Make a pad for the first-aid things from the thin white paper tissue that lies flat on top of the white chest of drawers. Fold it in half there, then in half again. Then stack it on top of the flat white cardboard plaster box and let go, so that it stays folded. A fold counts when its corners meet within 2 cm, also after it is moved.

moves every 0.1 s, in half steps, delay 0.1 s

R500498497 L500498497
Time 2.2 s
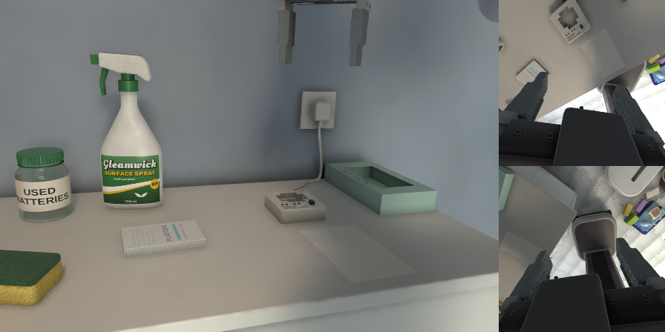C515 R612503376501600499588499453094e618396327 L524502399500600499588500453094e532386362

L510504487500506500500
L525512471500514500500
R502498497 L538528458500522500500
L544548450502530501500
L541566453502534501500
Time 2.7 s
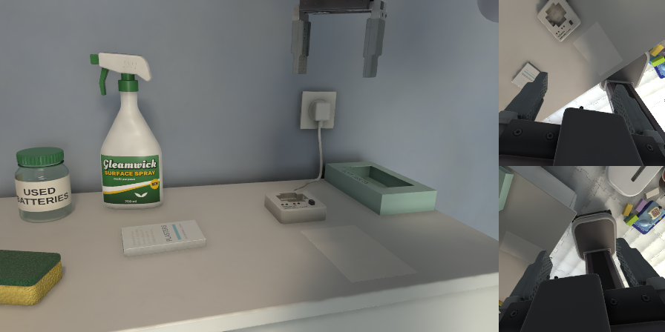C515 R612503376501600499588499453094e618396327 L529506393500600499582500442094e534386362

L533576460501534498500
L526582470501534498500
L518586476500534500500
Re500502500 L515588481500534500500e507578563
Re500504500 L512590484502534501500e504584566
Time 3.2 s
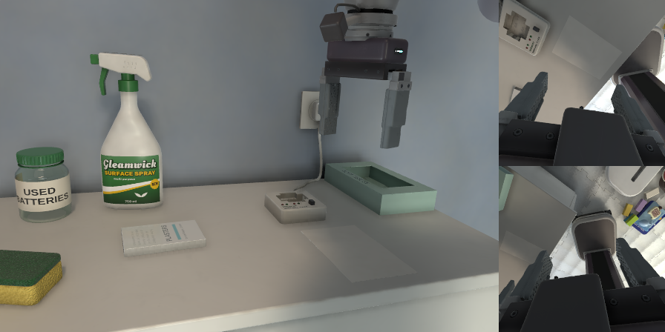C515 R612503376501600499588499453094e618396327 L537529385500600499559499419094e538400373

L509592489502534501500e504590556
L505592494502534501500
L504578495503530500500
L501560496503522500500
L500536497501514498500
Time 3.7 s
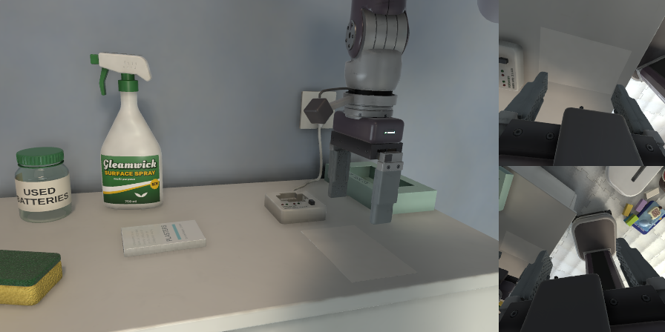C515 R612503376501600499588499453094e618397326 L539552383500600500533500405094e539423386

hold
hold
L501498498
hold
L501504498
L502524501500500503500
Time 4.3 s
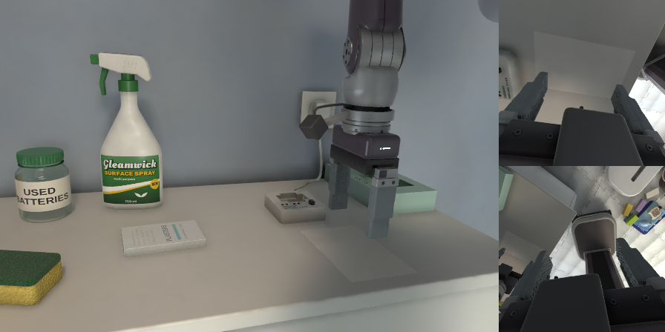C515 R612503376501600499588499453094e618397326 L539555383500600500529500404094e539428387

L502544504
L502546501
L500536500
L500524497
L500516497
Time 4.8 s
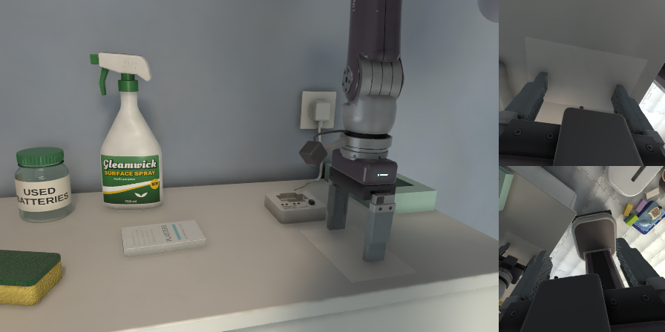C515 R612503376501600499588499453094e618397326 L539565384499600500529500404094e540438389

L500512497
L500512497
hold
L501514498502498501500
hold
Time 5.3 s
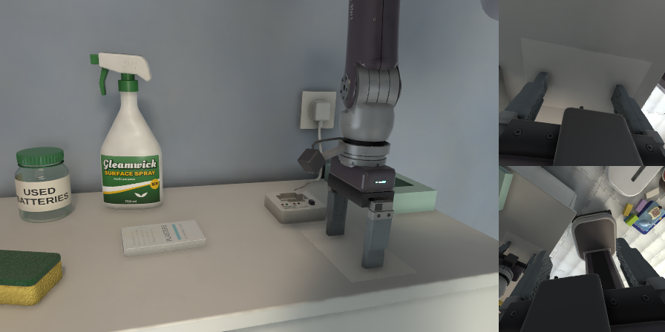C515 R612503376500600499588499453094e618397326 L539567384500600499529499404094e539440389

hold
L500510497502500501490
L500508497502500501490
L500506497502500501490
L501506498502500501490
L501502498502500501490
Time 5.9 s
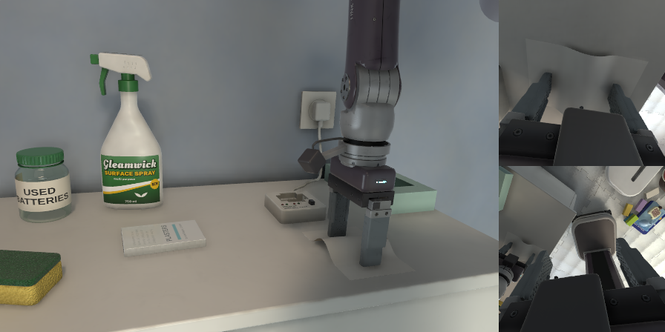C515 R612503376500600499588499453094e618397326 L539567384500600499529500404083e539440389

L500498497502500501490
L500496497
L500492497502500501492
L501488498
L501486498500498500490
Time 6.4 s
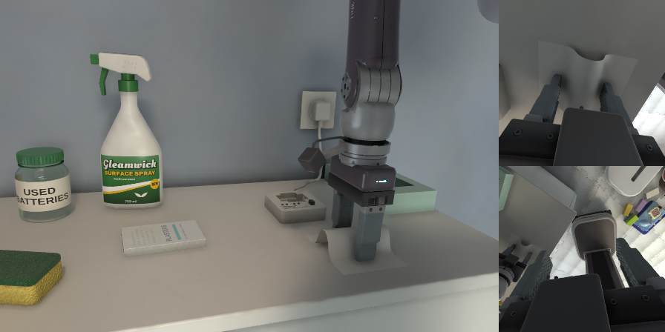C515 R612503376501600499588499453094e618397326 L539566384499600500529500404057e540439389

L501486498500500500490
L500484497500500500490
L501482496
L501480498500500500490
L501480498
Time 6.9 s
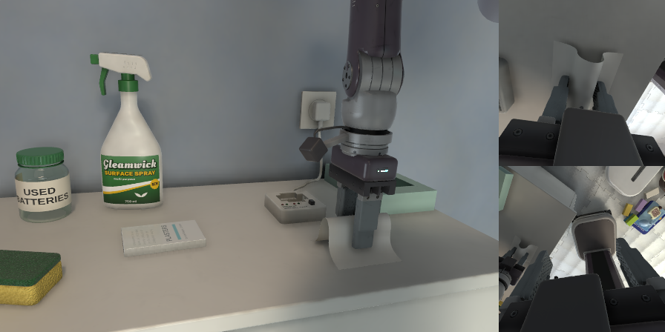C515 R612503376501600499588499453094e618397326 L539562384499600500529500404037e540435388

L500480497500500500490
L501482498
L501484498500500500491
L501486498
L500490497500500500503
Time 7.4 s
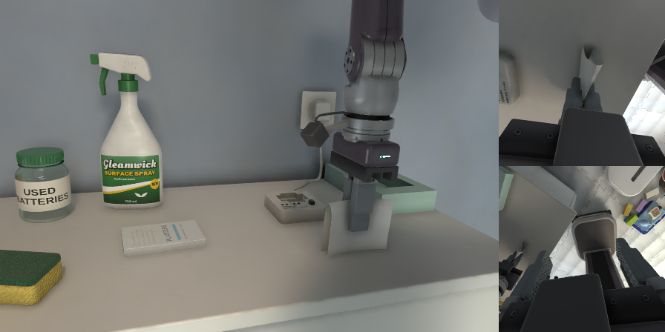C515 R612503376501600499588499453094e618397326 L539558384499600500529500404007e540430388

L500494497
hold
L501498498500500500497
hold
L501498498502500501503
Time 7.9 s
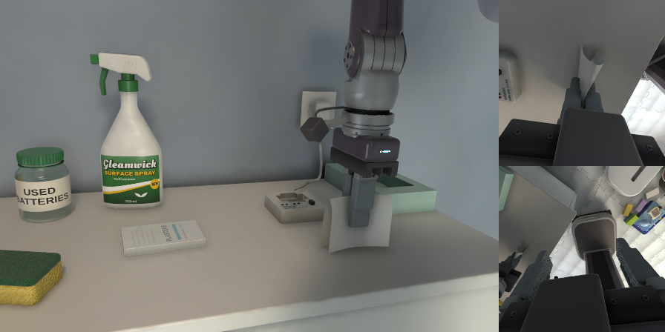C515 R612503376501600499588499453094e618397326 L539557384499600500529500404006e540429387

hold
hold
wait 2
L501496496
hold
L501498496
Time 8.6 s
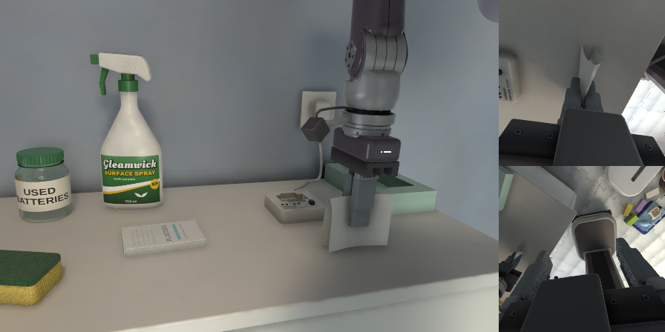C515 R612503376501600499588499453094e618397326 L539556384499600500529501404009e540429387

hold
hold
hold
L500490503513494503500
L498484509527488508500
L493484512534486511500
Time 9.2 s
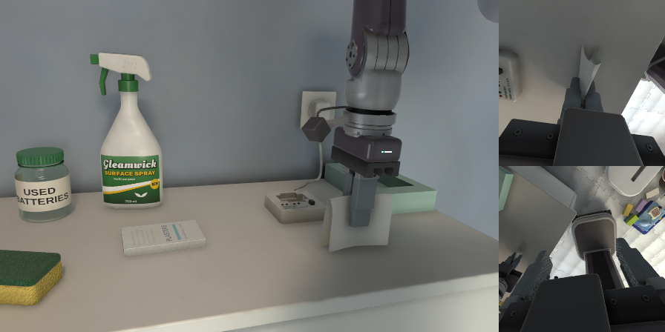C515 R612503376501600499588499453094e618397326 L539556384498600504531504405009e540429387

L492486514536488513500
L492490514535488514500
L491492518533488516500
L488496519533486516500
L488498519533486516500
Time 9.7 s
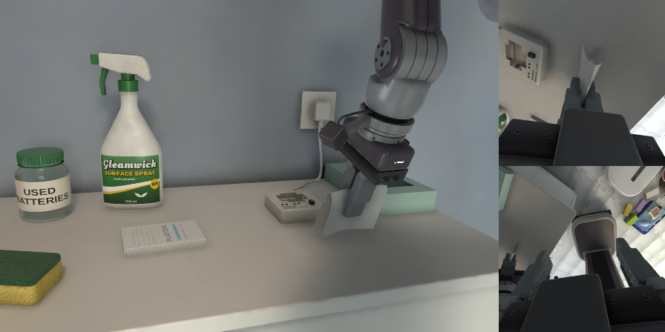C515 R612503376501600499588499453094e618397326 L536553388484593533539537416009e548432385

L488500516532486517500
L487504513532486517500
L487508510531486519500
L491514505528488519500
L498522499519492512500
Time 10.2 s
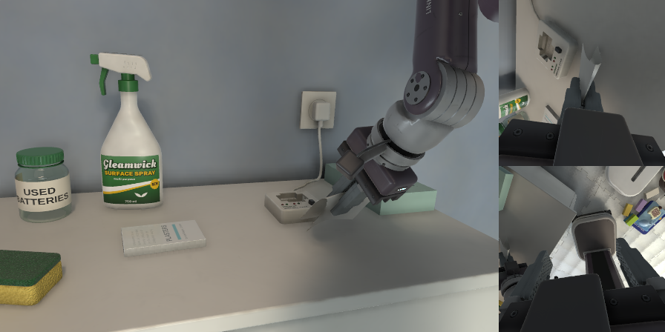C515 R612503376501600499588499453094e618397326 L533554393465576555541565436009e559445383

L503530492
L505532486
L509526485500502500511
L508514486
L507502491500500500524
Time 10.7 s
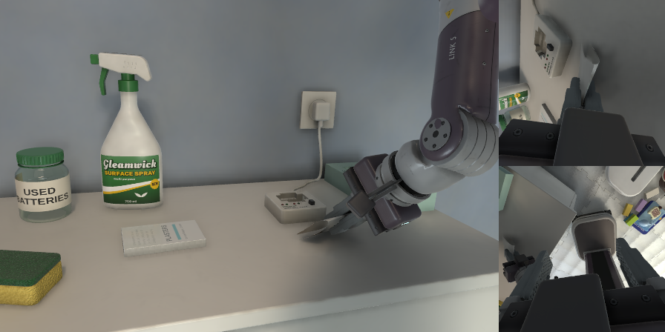C515 R612503376501600499588499453094e618397326 L533561392459569560539572443010e566457379

L506494492
L506490489498500499512
L509490485492500494500
L514492478486500489508
L518492474480500487500
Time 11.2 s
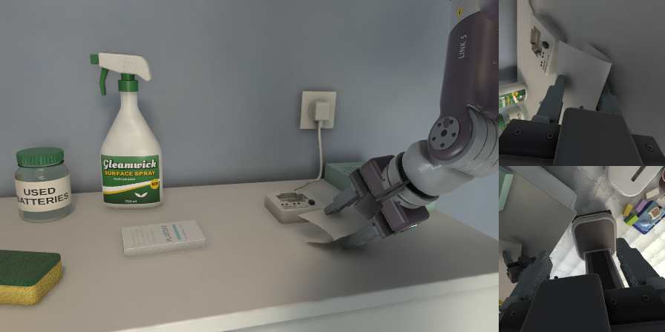C515 R612503376501600499588499453094e618397326 L535561389460571558540570441046e568455378

L519492469475500483506
L519486469467500477500
L519476472462498473500
L516466477462484468500
L509460482462468461500
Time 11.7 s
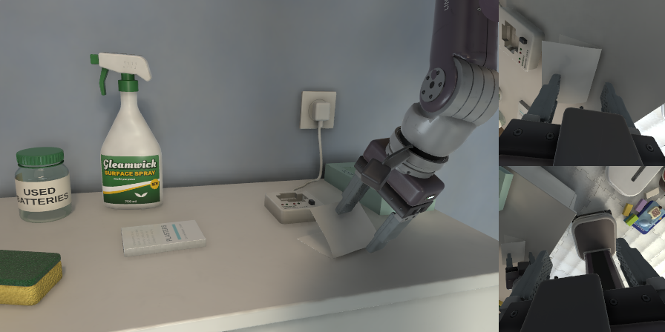C515 R612503376500600499588499453094e618397326 L540557382475589537551545426060e562440382

L504460488467450461500
L501468496473436466503
L498478503480426474500
L495488506484420482500
L495496506490418490500
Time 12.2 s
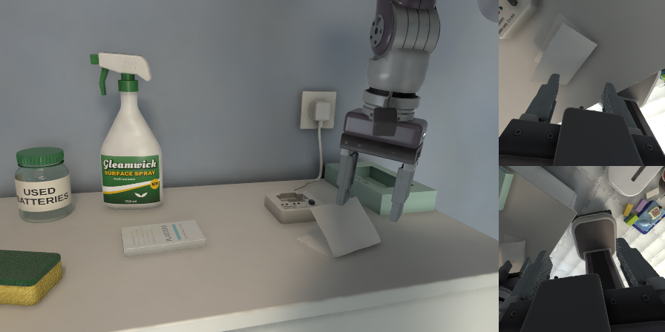C515 R612503376501600499588499453094e618397326 L541549380496600505589506455063e545422383

L495500506498420496511
L496504505501420498500
L496506505500420500520
L496508502500424500500
Re500502500 L498506503501436498500e495510509
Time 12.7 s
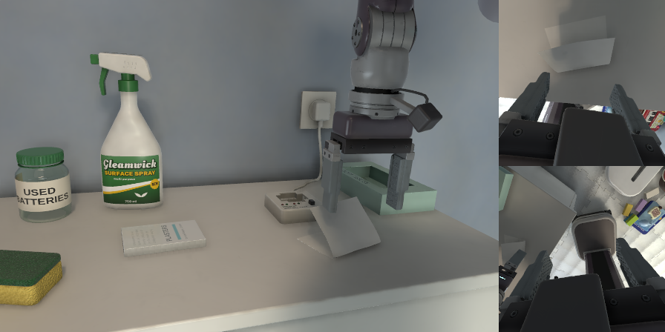C515 R612503376501600499588499453094e618397326 L540550382499600500596501528094e541423383

L500504500501462498500
L501500498500486500500
hold
hold
L507522491502502501460
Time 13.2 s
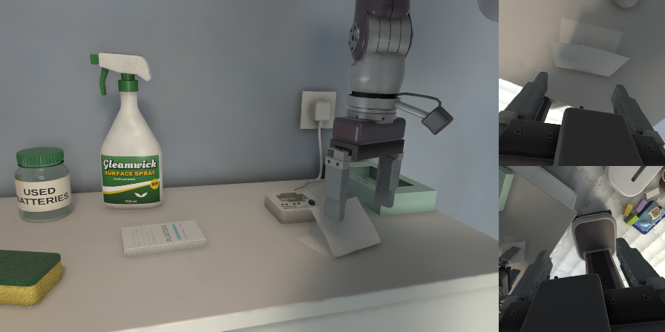C515 R612503376501600499588499453094e618397326 L540551382500600500583500556094e540424384

L512546484503504500500
L509552489
L501546498
L496534505500500500500
L496524505
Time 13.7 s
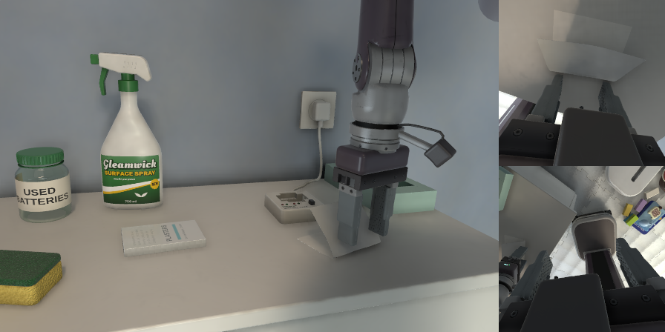C515 R612503376501600499588499453094e618397326 L541562381500600501584500555054e542434386

L497516500
L500512497
L501510498
L501510498
hold
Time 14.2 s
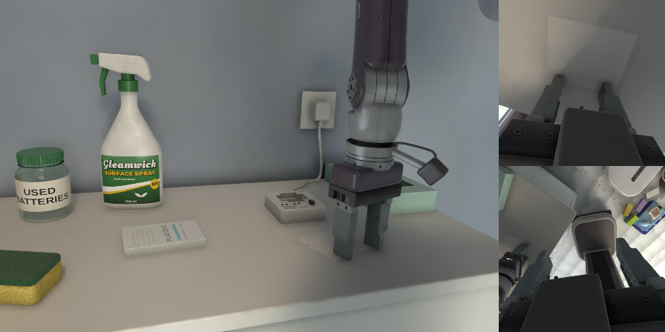C515 R612503376501600499588499453094e618397326 L541567382500600500584500555054e541440387

L501504498
L501496498
L500484500500500500516
L497466500
L494452505501500498522
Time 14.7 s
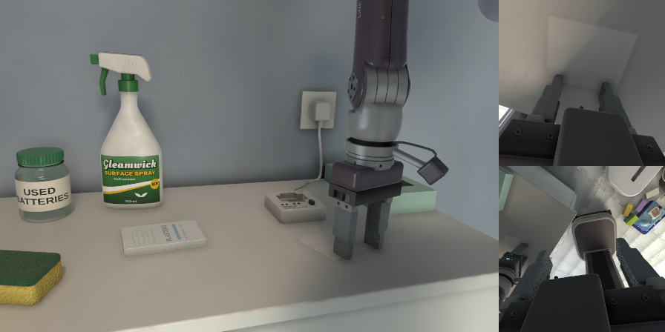C515 R612503376501600499588499453094e618397326 L541566382499600500584500555062e541438387

L494450508
L494456508500500500510
L495472506
L496484505
hold
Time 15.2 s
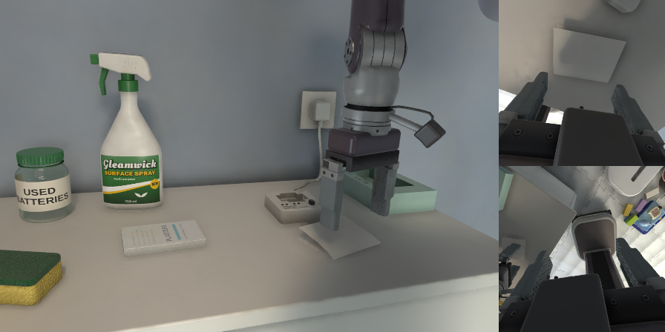C515 R612503376501600499588499453094e618397326 L539555384500600501584500555094e539428385

hold
hold
L502518501500498500484
L499540504
L499544504
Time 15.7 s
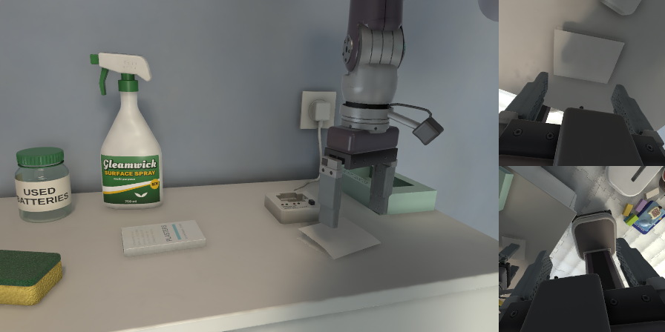C515 R612502376501600499588499453094e618397326 L539556385500600501583500555080e539428385

L498536503500500500500
L500528500
L500520497
L500514497
L501510498
